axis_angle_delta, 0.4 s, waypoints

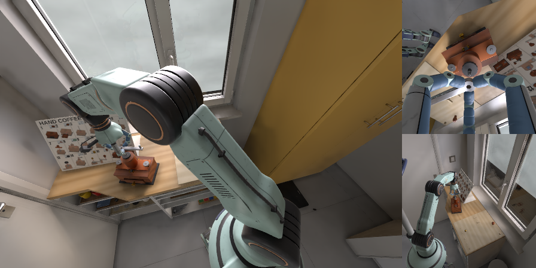R 495 315 239, -2 -3 -100, 100 2 -3, 14, tips 0 -16 132, 13 7 132, -13 7 132. Base. Camera 37 172 733, 57 -31 -76, -48 -88 0

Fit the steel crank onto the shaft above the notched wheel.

position: -0.2 0.5 -1.6; rotation: 0.19 -0.11 -0.98 2.4; gripper: 0.0; thumb: 0.0 0.8 -0.5; index: -1.5 -0.4 -1.0; middle: 1.3 -0.7 -0.9
base: 0.0 0.0 0.0
